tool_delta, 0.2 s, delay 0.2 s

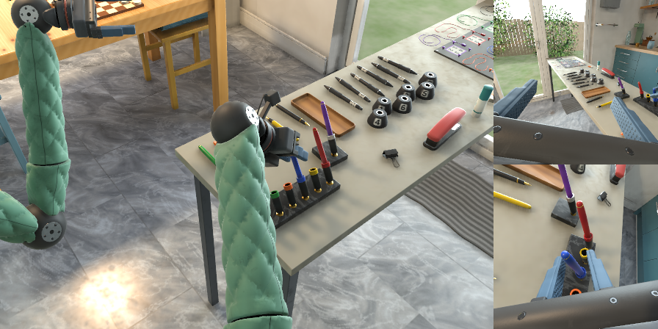R 107 654 689, 61 71 36, 79 -46 -41, 33. L -277 472 985, 97 7 23, 21 22 -95, 110. Camera 762, 0 70 71, 100 0 0

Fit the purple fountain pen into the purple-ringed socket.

R552490456498499501500 L500500500500500500500
